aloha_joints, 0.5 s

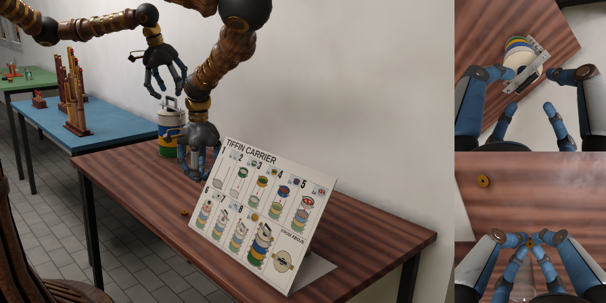R joints 67 79 -132 116 57 -60 34, 473 -333 66, 0 1 -100, 87 49 0, 14, tips 0 -18 177, 17 0 178, 0 16 177, -17 -1 177. L joints 29 60 -85 104 49 -92 -36, 691 -2 264, 27 -7 -96, 27 96 0, 87, tips 0 53 179, 53 0 179, 0 -53 179, -53 0 179. Torso joints 403. Base. Camera -442 -1136 581, 75 57 -34, 60 -80 0
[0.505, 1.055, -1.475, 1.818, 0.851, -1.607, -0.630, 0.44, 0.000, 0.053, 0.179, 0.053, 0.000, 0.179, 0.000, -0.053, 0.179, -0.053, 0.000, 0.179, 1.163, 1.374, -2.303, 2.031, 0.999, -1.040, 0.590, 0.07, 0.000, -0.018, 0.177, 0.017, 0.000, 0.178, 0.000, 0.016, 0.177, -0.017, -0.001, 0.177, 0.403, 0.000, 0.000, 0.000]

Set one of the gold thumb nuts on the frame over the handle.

[0.496, 1.089, -1.441, 1.838, 0.892, -1.645, -0.618, 0.44, 0.000, 0.053, 0.179, 0.053, 0.000, 0.179, 0.000, -0.053, 0.179, -0.052, 0.000, 0.179, 1.163, 1.376, -2.302, 2.033, 1.001, -1.041, 0.590, 0.00, 0.001, 0.001, 0.166, -0.012, -0.002, 0.158, 0.002, -0.011, 0.159, 0.010, 0.000, 0.159, 0.402, 0.000, 0.000, 0.000]
